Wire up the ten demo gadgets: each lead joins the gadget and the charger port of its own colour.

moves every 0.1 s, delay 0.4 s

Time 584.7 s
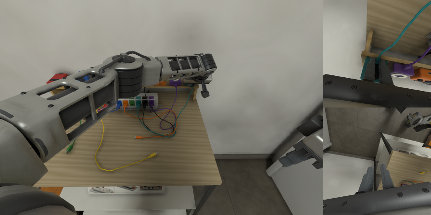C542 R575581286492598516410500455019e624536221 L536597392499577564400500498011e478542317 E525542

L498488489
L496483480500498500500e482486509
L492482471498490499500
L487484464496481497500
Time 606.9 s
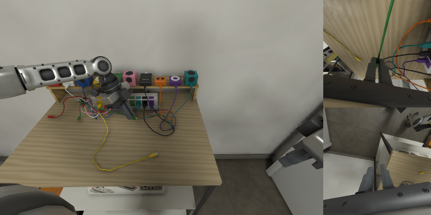C542 R575581286492598516410500455019e624536221 L470603343538591483540501592008e399541301 E525542

L500495496500501500500
L499496496500502500500
L499496496
L500496496500501500500
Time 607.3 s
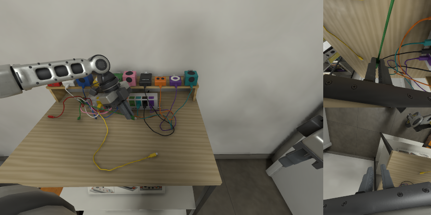C542 R575581286492598516410500455019e624536221 L470601341538591482542501591008e398541300 E525542

L500495497500501500500
L500496497
L499496496500501500500
L499496496
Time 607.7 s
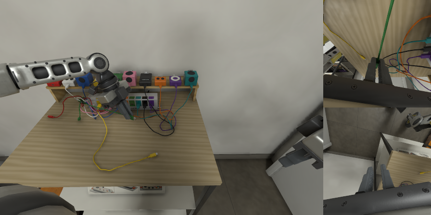C542 R575581286492598516410500455019e624536221 L469599339537591481544501590008e398540300 E525542

L500497497500501500500
L500498499
hold
L500500500
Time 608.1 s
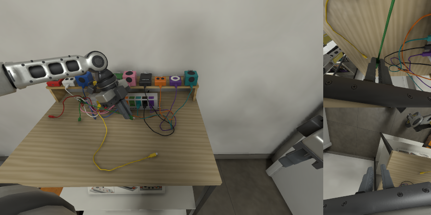C542 R575581286492598516410500455019e624536221 L469598338537591481545500589008e397539299 E525542

hold
R495501502499502501505
R484503506496505504500
R472506510491509509500
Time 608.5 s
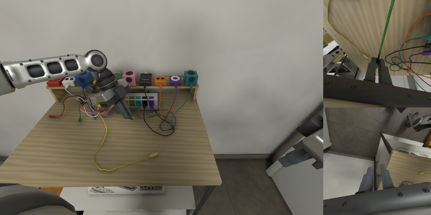C542 R575581286492598516410500455019e624536221 L469597338537591481545501589008e397539299 E525542

R461508515486515514500
R455509518484519517500
R454508518483520518500
R457508517482521519500
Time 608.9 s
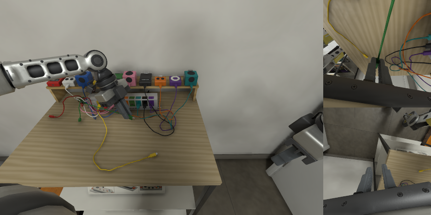C542 R568582288486599510408491462024e622537228 L469597338537591481545500589008e397539299 E525542

R460507517481521520500e483516521
R463507517481521519500
R464507516482521519500
R465506516482522519500
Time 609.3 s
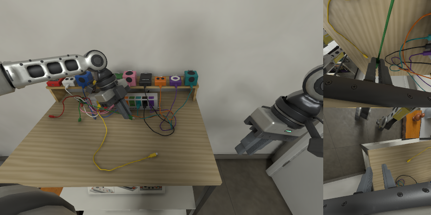C542 R549586296461592493408461497024e613544242 L469597338537591481545501589008e397539299 E525542

R467506516482522519500
R468506516482521519500
R468506516482521519500
R469505516482521519500
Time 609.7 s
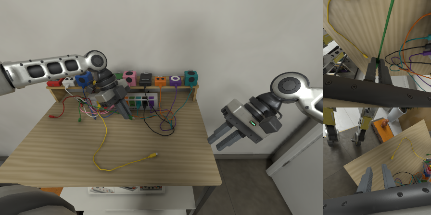C542 R533589303433573485428442538024e606553249 L469597338537591481545500589008e397539299 E525542

R469505516482521519500e487525496
R470505517482522519500e487525494
R469505517482522519500e485527493
R469505517482522519500
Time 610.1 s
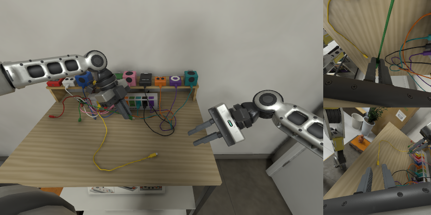C542 R519591310412548493463442573024e600564249 L469597338537591481545501589008e397539299 E525542

R468505518482521519500
R467504519482521519500
R465505520482521519500
R465505520484519516500
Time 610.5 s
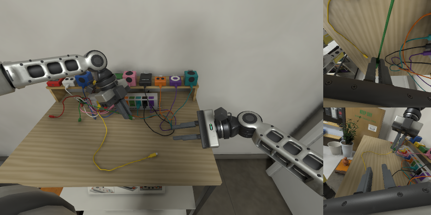C542 R506593317403522514504461592024e593575246 L469597338537591481545501589008e397539299 E525542

R467505520489514511500
R471504517494508506500
R479503511
R487502506500501501500
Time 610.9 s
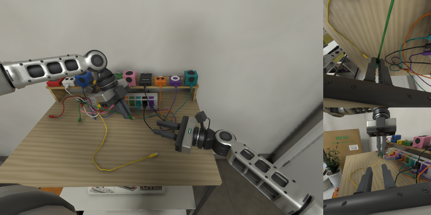C542 R491595326408503539539492592024e580587244 L469597338537591481545501589008e397539299 E525542

R495501503500500500500
hold
hold
hold
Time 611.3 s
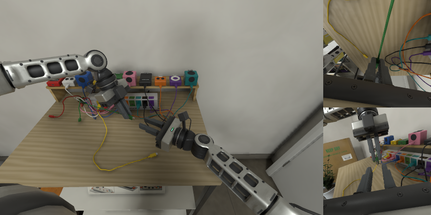C542 R481597331411500546546500589024e570589246 L469597338537591481545501589008e397539299 E525542

R494500503
R488500506
R481500509e483495511
R479500511
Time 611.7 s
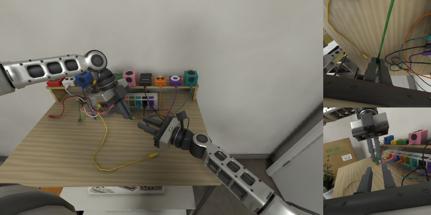C542 R481597331411500545545500589024e570589247 L469597338537591481545501589008e397539299 E525542

R483500509
R490500505
R496500502
hold
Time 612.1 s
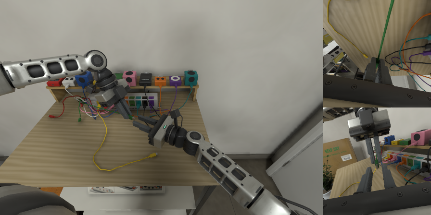C542 R474597335411500545545500589024e563587251 L469597338537591481545500589008e397539299 E525542

hold
R500500500500500500476
hold
hold
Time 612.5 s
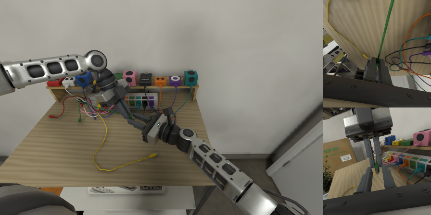C542 R471597336411500545545500589024e560587252 L469597338537591481545501589008e397539299 E525542

hold
hold
hold
L500500500500500500521
hold
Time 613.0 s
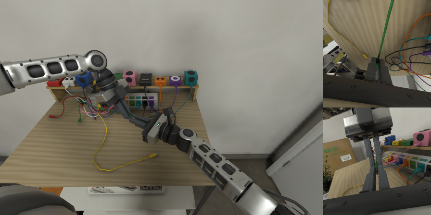C542 R471597336411500545545500589008e560587252 L469597338537591481545500589008e397539299 E525542

hold
hold
L500501500499500498500
L499502500498500496500
R500500500510500495500 L499502501498499496500
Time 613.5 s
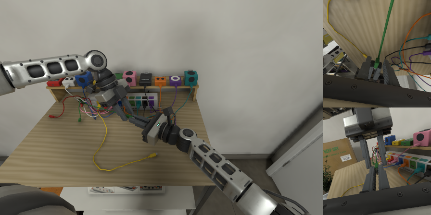C542 R471597336411500545545500589008e560587252 L469597338537591481545500589029e397539299 E525542

R500500500529500486500
R501500500542500479500
R501500500546500476500
R500500499547500476500e495504496
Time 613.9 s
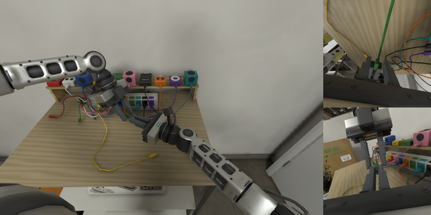C542 R471597336411500545545494589008e559587252 L469598338541589479545500589029e396540298 E525542

R500500500547500476500
R500500500547500476500
R500500500547500476500
R501500500536500481500
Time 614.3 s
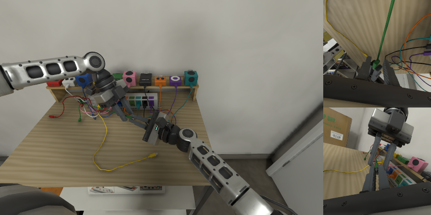C542 R471597336411500545532428562008e556589249 L469598338541589479545500589029e396540298 E525542

R501500500518500491500
hold
hold
hold
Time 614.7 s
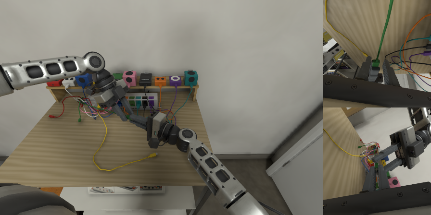C542 R471597336411500545502400504008e553591247 L469598338541589479545500589029e396540298 E525542

hold
L500500500500500500471
hold
hold
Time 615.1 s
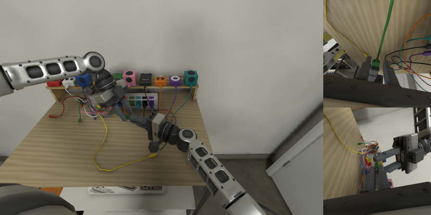C542 R471597336411500545500400500008e552591247 L469598338541589479545500589029e396540298 E525542

R499500499500500500500
hold
hold
R500500499500500500521
hold
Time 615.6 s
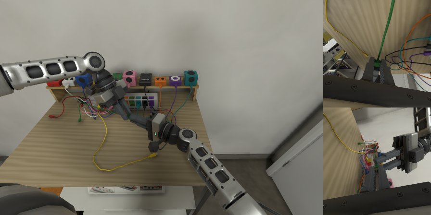C542 R471597337411500546500400500008e552591247 L469598338541589479545501589015e396540298 E525542

hold
hold
hold
R502500499
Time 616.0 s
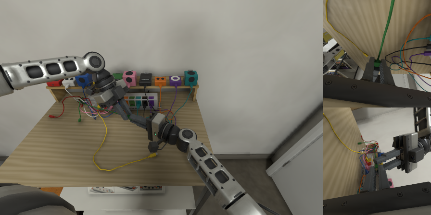C542 R471597336411500546500400500025e552591247 L468598338541589479545500589015e396540298 E525542

R505500497
R513499493
R522498489e525505490
R533497483495500503500 L498502504499494500500
R542494479488499506500 L495505509499486500500
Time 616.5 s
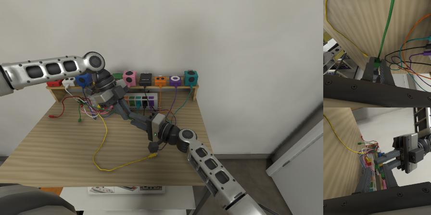C542 R472597336411500546500400500029e554592246 L469598338541589479545500589015e396540298 E525542

R544491477480499510500 L494507514500477500500
R540489479473500514500 L494509518501470500500
R537489481470500516500e540493482 L494509519501467500500
R535488482470500516500e538489484 L496509518500466500500
